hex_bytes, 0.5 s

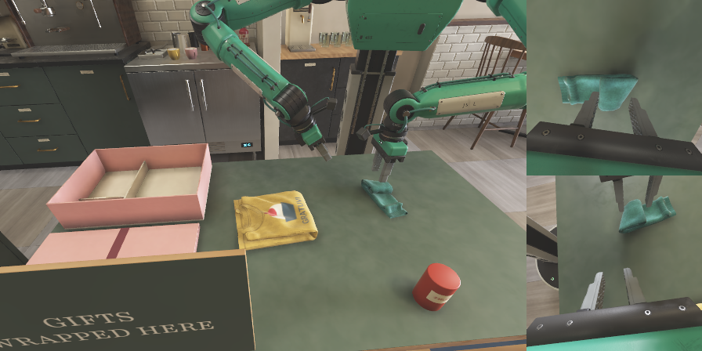R 186 422 661, 58 82 5, 7 1 -100, 30. L 346 462 610, 0 100 -1, -4 1 100, 47. Base. Camera 541, -1 61 79, 100 2 0

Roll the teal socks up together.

800800800800800800BAC81490C8F9A4980E920936800800800
